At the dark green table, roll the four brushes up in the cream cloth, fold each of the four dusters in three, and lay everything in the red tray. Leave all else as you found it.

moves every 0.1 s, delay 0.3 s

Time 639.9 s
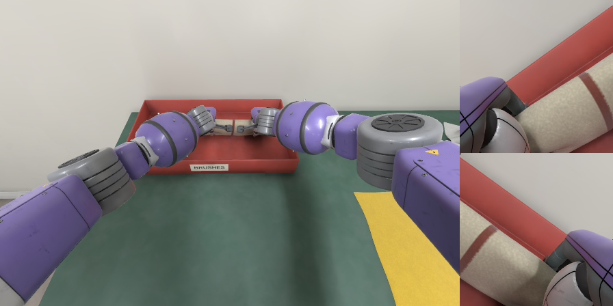C550 R523631391500598522499478598013t515529624i521556625m504556625r487551622e561556300 L482631391500598522501522402013t515471625i521443626m503442626r487428621e445569294 E500550

L500500498498500500500
hold
hold
hold
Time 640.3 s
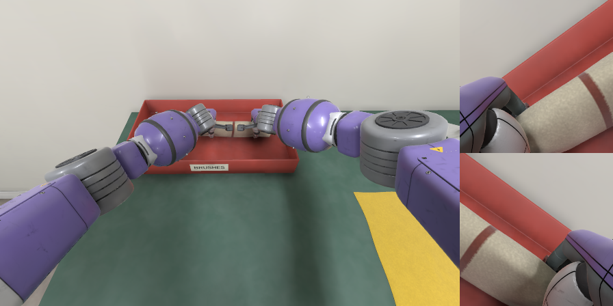C550 R523632389500599517499483599013t515529624i521556625m504556625r487551622e561555300 L482632389500598518501518402013t515471625i521443626m503443626r487428621e444569295 E500550

R500500500499500500500t500501500i501500500m500501500r500501500 L500500500499500500500r500499500
Rt500493502i501510502m500511502r499512503 Lt500506501i500491502m500491502r500493501
R500500501498500500500t500477502i500529503m500528503r499531504 L500500500498500500500t500523501i500471502m500476502r500482501
R500501501498500500500t500468500i499536501m500538500r499541501 L500500500498500500500t500533499i500464500m501464500r501482501
R500501500498500500500t500470498i499531498m500527499r501530498 L500501500498500500500t500533498i500469497m501473499r500482499
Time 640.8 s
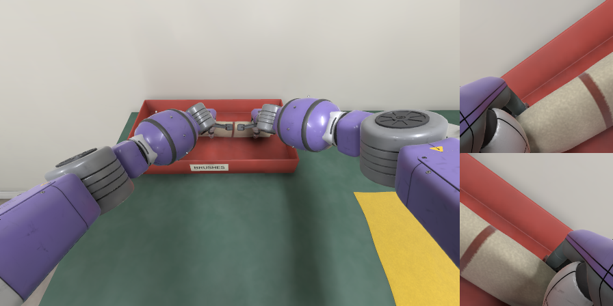C550 R523632389500599516499484599014t515529624i521557625m504557625r487552622e561555300 L482632389500599517501517401013t515471625i521443626m503442626r487427621e444569295 E500550

R500502500498500500500t501476496m500517497 L500503499498500500500t500526496i500483497m501481498r500487499
R500502500498500500500t501484496i500507498r501510497 L500502499498500500500t500518496
R499501501t501491497 L500501500498500501500m500495499
R500500501499500500500 L500500500498500501500
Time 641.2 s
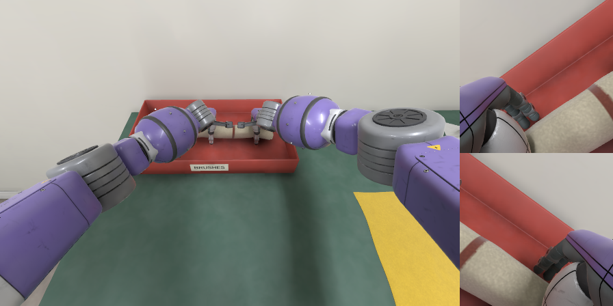C550 R524632389500599513499487599089t515493624i521598626m504597626r487594623e560554301 L482632389500599513501513401089t515507624i521402626m504405626r487402622e445568295 E500550

R500500501498500500500t500503501 L501500500498500500500t500495501
R500500500498500500500t499507502 L500500500498500500500t500492502
R500500500498500500500t499507502 L500500500498500500500t500492502
R500500500t499505501
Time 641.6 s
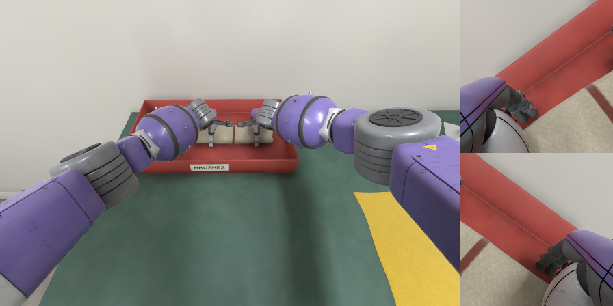C550 R523632389500599511499489599096t516485622i521600625m504600625r487601621e558554301 L482632389500599510501510401096t515515622i521400625m504400626r487399622e447567296 E500550

Lt500498501
hold
hold
hold
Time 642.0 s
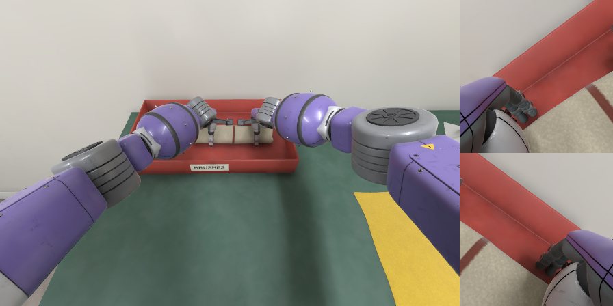C550 R523632389500600509499491600092t515493624i521600625m504600625r487601621e558554301 L482632389500600509501509400092t515507624i521400625m504400626r487399622e447567296 E500550

hold
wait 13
R500494500 L500494500
R500488500 L500488499
R501480500 L500481499
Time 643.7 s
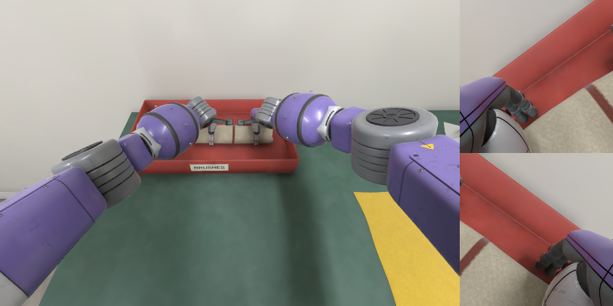C550 R523632389500600509499491600092t515493624i521600625m504600625r487601621e558554301 L482632389500600509501509400092t515507624i521400625m504400626r487399622e447567296 E500550

R501477499e512483503 L499478499e485492503
R500473498e513480503 L500474498e484490503
R500475496500500499500 L499475496
R500476495 L500475495500500500500
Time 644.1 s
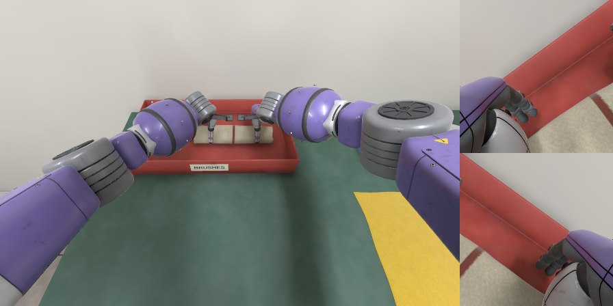C550 R523626389500600509499491600092t515493624i521600625m504600625r487601621e560552302 L482626388500600509501509400092t515507624i521400625m504400626r487399622e445566296 E500550

R500476494501500500500 L500475494501500500500
R500477493 L500478493
R499480492 L500481492
R499485494 L500485494
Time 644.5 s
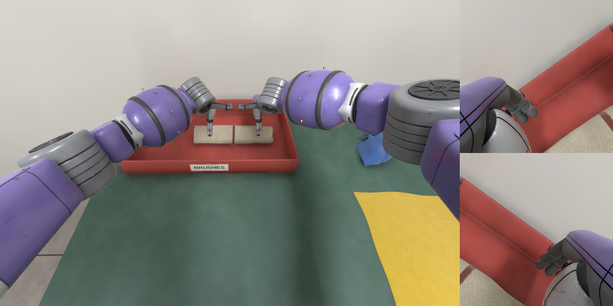C550 R523616387500600510499490600092t515493624i521600625m504600625r487601621e566544302 L482616387500600509501509400092t515507624i521400625m504400626r487399622e438562297 E500550

R500491495 L499490496
R500495498 L500495498
hold
R500500500500500500500
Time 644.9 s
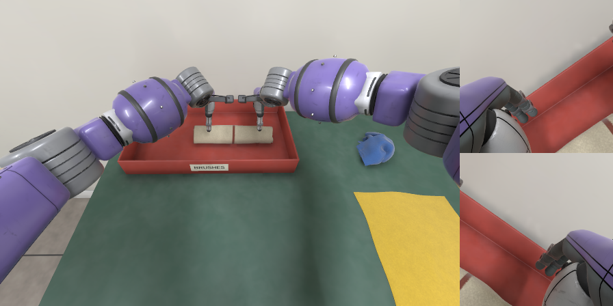C550 R523608385500599510499490599092t515493624i521600625m504600625r487601621e571540302 L482608384500599510501510401092t515507624i521400625m504400626r487399622e434561297 E500550

L500500500
hold
R501500499t500504500i500497500m500497500r500496500 L498499499t500497500i500503500m500502500r500503500
R505498492499500500500t500510500i500491500m500491500r500490500e508494498 L492498493t500492500i500509500m500508500r500508500
R510496484t500513500i500488500m500488500r500487500 L485496485499501500500t500489500i500512500m500512500r500512500
R517493475498500500500t500513500i500488500m500488500r500487500 L476494476498501500500t500489500i500512500m500512500r500512500
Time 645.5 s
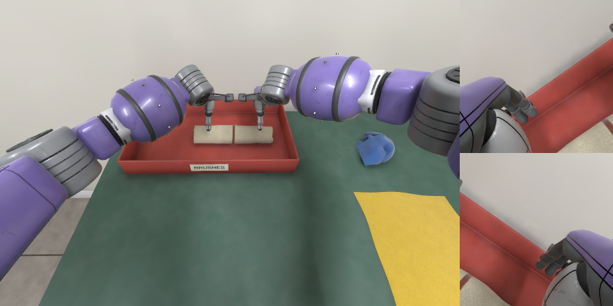C550 R523607384500599510499490599092t515494624i521600625m504600625r487601621e572539301 L482607384500600510501510400092t515507624i521400625m504400626r487399622e433561297 E500550

R521492468496500500500t500514500i500488500m500488500r500487500 L471492469496501500500t500489500i500512500m500512500r500512500e460497484
R523492465496501500500t500513500i500488500m500488500r500488500 L469492466496500500500t500489500i500512500m500512500r500512500e459495482
R524494464496501500500t500511500i500488500m500488500r500489500 L468493465496500500500t500490500i500512500m500512500r500512500
R524496463495500500500t500501500i500499500m501500500r500496500 L469497464495500499500t500491500i500505500m500506500r500505500
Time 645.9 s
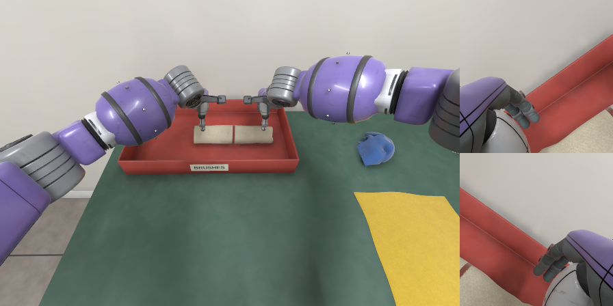C550 R529605376500600508499492600062t515509624i521586625m504586625r488585621e583535297 L475606376500600508500508400065t515494625i521415625m504413626r488413622e420561292 E500550

R525496462495500500500t501506499i500497499m500499499r500496500e531491478 L470497463496501500500t500492500i500504500m500505500r500505500
R525498461t500501500i500497500m500496500e531492475 L470499462497501500500t500498499i500503499m500502499
R525500460498500500500t500503500m500496500e530496472 L471500460t500500499i500502500m500502500r500502500
R524501461m500496501e529498470 L473500461498500500500t500498500i500501500m500501500r500501500
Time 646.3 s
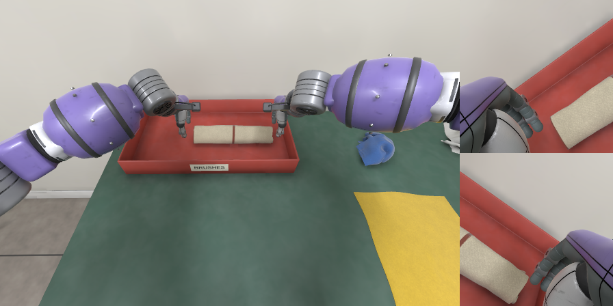C550 R538603361500600503500497600042t515519624i521576625m504577625r488574621e597532289 L462603362500600503500503400040t515482625i521427625m504426626r488425622e404560283 E500550

R526502460t500506500i500497500m500499500 L473502461t500490499i500504500m500503500
R525503459t500500501i500499500m500499500 L473504460t500501500i500499500m499500500
R524503460499500500500t500499500 L475503460t500501500i500499500
R523504462i500501500 L478504462m500499500
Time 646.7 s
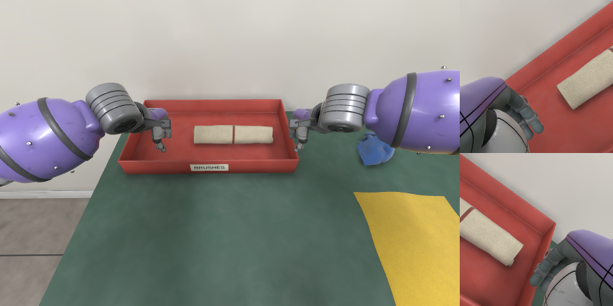C550 R549603345500600501500499600034t515522624i521572625m504572625r488572621e609531276 L450603345500600501499501400035t515478624i521429625m504428625r488428622e390556269 E500550

R520504467 L481504467
R515504475 L486504475
R510503484 L491503483
R505502492 L495502492
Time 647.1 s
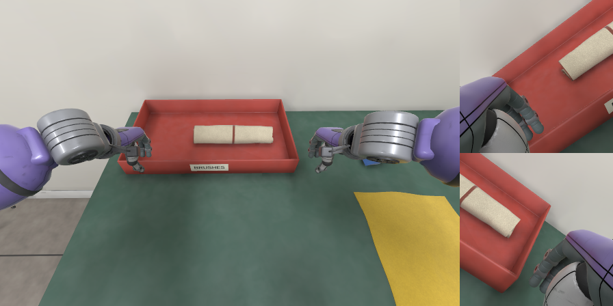C550 R559604328500600501500499600034t515523624i521571625m504572625r488571621e619532260 L440604329500600501499501400034t515478624i521429625m504428625r488428622e380550254 E500550

L498501498
hold
hold
hold
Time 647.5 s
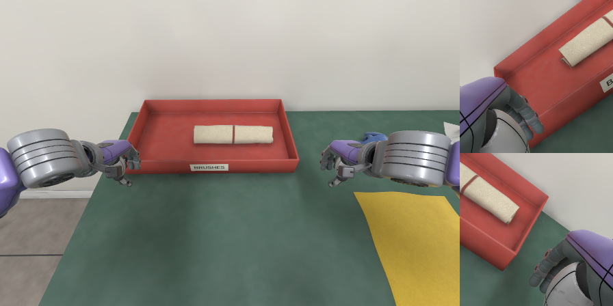C550 R562605322500600500500500600034t515522624i521571625m504572625r488571621e621533255 L437605323500600501499501400034t515478624i521429625m504428625r488428622e378548250 E500550

B500499500
B500496500
R501500500 B499493500
B498490500
B497488499
